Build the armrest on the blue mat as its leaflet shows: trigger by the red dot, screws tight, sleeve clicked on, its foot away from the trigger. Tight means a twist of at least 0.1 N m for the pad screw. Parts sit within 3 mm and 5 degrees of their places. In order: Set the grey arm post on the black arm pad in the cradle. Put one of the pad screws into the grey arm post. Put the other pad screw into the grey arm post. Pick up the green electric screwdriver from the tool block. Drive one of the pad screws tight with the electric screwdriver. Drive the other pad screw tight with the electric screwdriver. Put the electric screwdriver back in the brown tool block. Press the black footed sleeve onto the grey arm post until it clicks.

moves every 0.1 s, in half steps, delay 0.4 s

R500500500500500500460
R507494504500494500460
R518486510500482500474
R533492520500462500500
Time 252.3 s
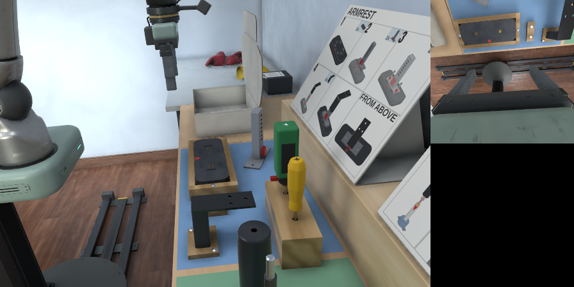C526 R469558436500600500508500400110e383475452

R545506527500442500500
R553516528500432500500
R553518528500430500500
R551520530500428500500
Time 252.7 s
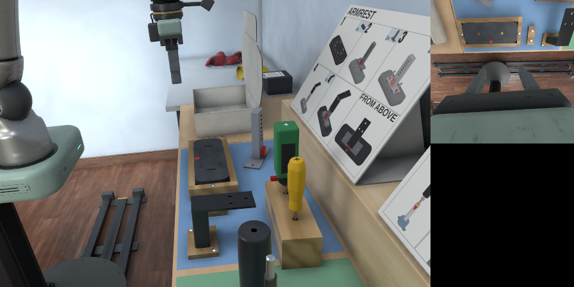C526 R473556439500600500523500403066e386476452

R551520530500428498500
R551518528500428498500
R551518528500428500500
R551520530500428500500
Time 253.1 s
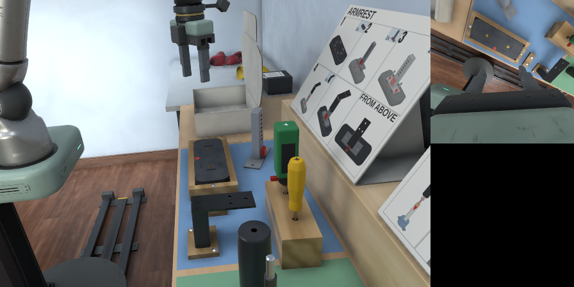C526 R484560445499600500570500429066e397480452

R549520529500428498500
R549520529500428498500
R551520528500428500500
R553520528500428500500
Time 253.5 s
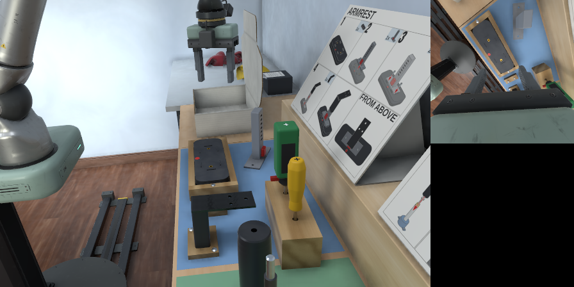C526 R496564452499600500597501478066e408486450

R551520528500428498500
R547522527500428498500
R545530527500428500500
R538542523500430500500
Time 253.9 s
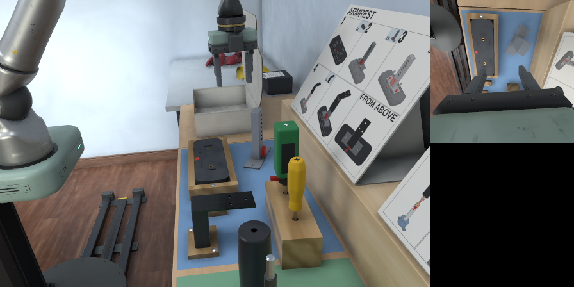C526 R507568458499600500594501533066e419494449

R527556516500430498500
R515556507500444498500
R505548503500468500500
R502530502500488500500
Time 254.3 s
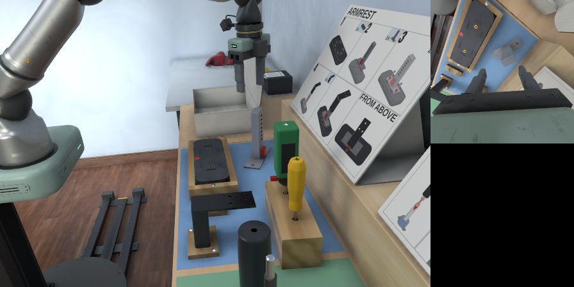C526 R517576464499600500562501578066e429504449

hold
hold
R500502500
R500514498500500498500
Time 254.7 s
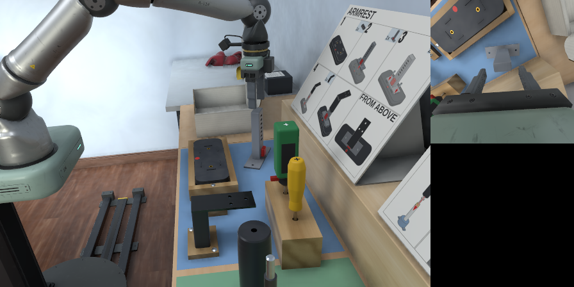C526 R519586465500600500537501593066e432509448

R500528498
R500544500
R500554500
R500548500
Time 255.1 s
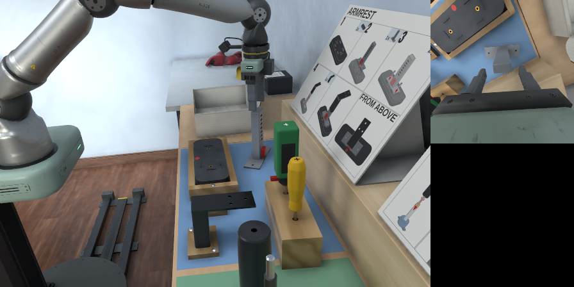C526 R519587465500600500537500593066e432509447

R500532500
R500516500
hold
hold
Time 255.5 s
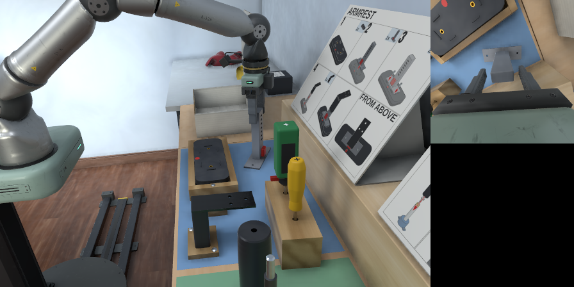C526 R519597465501600500538500593066e434511447

R500500500500498500460
R500500500500498500460
R500500500500500500460
R500500500500502500490
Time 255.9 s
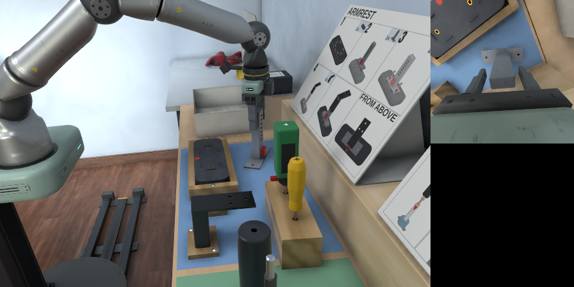C526 R519600465501600500538500593066e435512447

R500498500502502500490
R500482500502510500490
R500466500500524500500
R498456500502544500500
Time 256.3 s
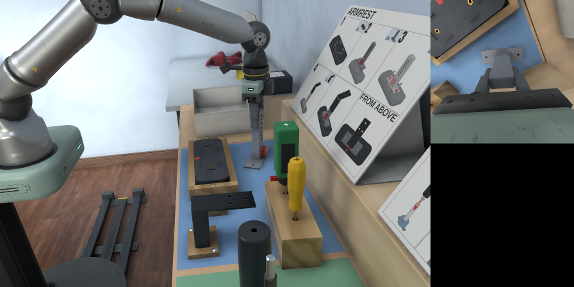C526 R519600465501600500537500593042e435512447

R496454499502562500500
R492454498502570500500
R486458499502570500500
R475472490502570500500
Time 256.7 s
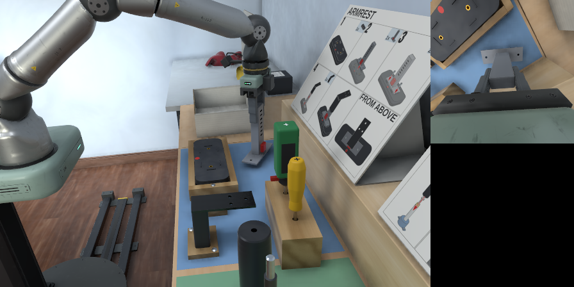C526 R519594465500600501555499584042e433510448

R466484488504572501500
R462492487503572503500
R462494487502570502500
R460496485502570500500
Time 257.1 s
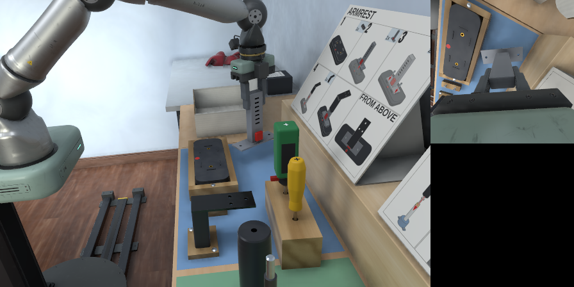C526 R516585464501600502590498543042e428503450

R461494483502570500500
R461494483503570503500
R460496485503570503500
R461498483502572500500
